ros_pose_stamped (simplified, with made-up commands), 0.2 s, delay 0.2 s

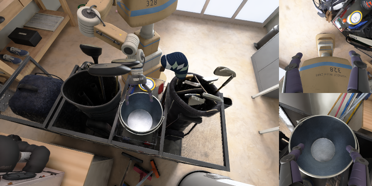R 558 -449 975, 68 -33 -65, -38 -92 7, 117, tips 0 -67 146, 0 67 146. L 284 -11 1276, 0 0 -100, 0 -100 0, 126, tips 0 75 146, 0 -74 147. Camera 771 -607 1612, -36 26 -90, 54 84 3
right_pose: {position: {x: 0.5583, y: -0.4495, z: 0.9746}, orientation: {x: 0.894, y: -0.164, z: 0.401, w: 0.112}}
right_gripper: {position: 0.1175}
right_thumb: {thumb_x: 0.0000, thumb_y: -0.0675, thumb_z: 0.1459}
right_index: {index_x: 0.0000, index_y: 0.0666, index_z: 0.1464}
left_pose: {position: {x: 0.2835, y: -0.0106, z: 1.2761}, orientation: {x: -1.000, y: 0.000, z: 0.001, w: 0.000}}
left_gripper: {position: 0.1261}
left_thumb: {thumb_x: 0.0000, thumb_y: 0.0746, thumb_z: 0.1460}
left_index: {index_x: 0.0000, index_y: -0.0741, index_z: 0.1465}

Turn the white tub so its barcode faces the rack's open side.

right_pose: {position: {x: 0.5328, y: -0.4257, z: 0.9951}, orientation: {x: 0.851, y: -0.257, z: 0.455, w: 0.060}}
right_gripper: {position: 0.1179}
right_thumb: {thumb_x: 0.0000, thumb_y: -0.0676, thumb_z: 0.1454}
right_index: {index_x: 0.0000, index_y: 0.0671, index_z: 0.1463}
left_pose: {position: {x: 0.2836, y: -0.0104, z: 1.2761}, orientation: {x: -1.000, y: 0.000, z: 0.000, w: 0.000}}
